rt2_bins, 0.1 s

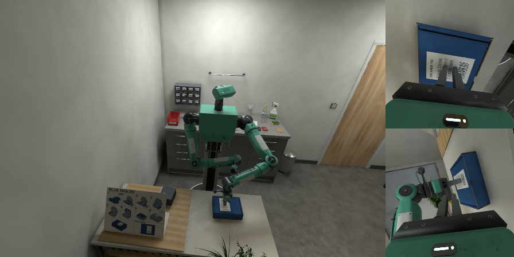R 440 131 1056, 87 -31 -38, -36 12 -93, 10. L 577 90 957, 1 0 -100, -100 -5 -1, 14. Base. Camera 1514 -89 2122, -87 -8 -49, -10 99 2

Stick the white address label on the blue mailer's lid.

0 128 128 128 128 128 128 231 128 128 132 128 128 128 222 128 128 128
